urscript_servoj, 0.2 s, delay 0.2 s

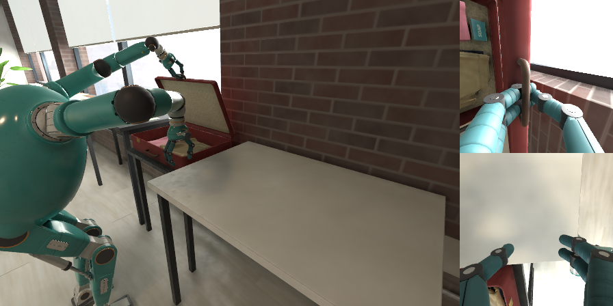R joints 99 103 -72 124 101 -81 -135, 412 -348 178, 0 -1 -100, -100 -1 0, 69, tips 0 -44 146, 12 43 146, -12 42 146. L joints 136 44 -71 58 -112 78 47, 759 106 479, 75 3 -66, 66 2 75, 0, tips 0 -1 143, 12 -8 146, -12 -9 146. Torso joints 380. Base. Camera -45 -1087 552, 66 65 -38, 70 -71 0
servoj([1.7359, 1.7923, -1.2593, 2.1602, 1.7556, -1.4189, -2.3618]) # right
rq_move(115) # right
set_thumb([0.000, -0.044, 0.146]) # right
set_index([0.012, 0.043, 0.146]) # right
set_middle([-0.012, 0.042, 0.146]) # right
servoj([2.3665, 0.7728, -1.2453, 1.0190, -1.9558, 1.3685, 0.8147]) # left
rq_move(255) # left
set_thumb([0.000, -0.001, 0.143]) # left
set_index([0.012, -0.008, 0.146]) # left
set_middle([-0.012, -0.009, 0.146]) # left
set_torso([0.380])
set_base([0.000, 0.000, 0.0000])

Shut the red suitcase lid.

servoj([1.7355, 1.7935, -1.2596, 2.1612, 1.7557, -1.4180, -2.3621]) # right
rq_move(114) # right
set_index([0.012, 0.043, 0.147]) # right
set_middle([-0.012, 0.043, 0.146]) # right
servoj([2.3648, 0.7770, -1.2453, 1.0301, -1.9561, 1.3715, 0.8223]) # left
set_thumb([0.000, -0.007, 0.140]) # left
set_index([0.012, -0.002, 0.143]) # left
set_middle([-0.012, -0.003, 0.143]) # left
set_base([-0.001, 0.000, 0.0000])
